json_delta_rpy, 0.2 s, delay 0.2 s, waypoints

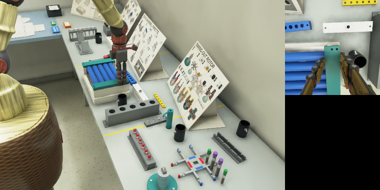R 549 301 122, 1 0 -100, 2 -100 0, 40. Base. Camera 205 -851 886, 31 75 -59, 93 -36 3

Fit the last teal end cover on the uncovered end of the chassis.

{"arm": {"position": {"x": 0.0, "y": -0.2, "z": -1.1}, "rotation": {"roll": 0.0, "pitch": 0.4, "yaw": -0.5}, "grip": 0.40}, "base": {"forward": -0.4, "left": -0.7, "turn_left": 0.0}}
